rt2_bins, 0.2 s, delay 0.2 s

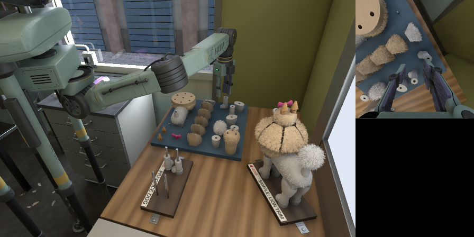R 792 155 123, -1 -1 -100, 84 54 -1, 41. Base. Camera 538 -744 631, 3 82 -57, 99 -9 -7

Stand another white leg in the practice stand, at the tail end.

0 131 131 124 128 129 127 168 128 128 128
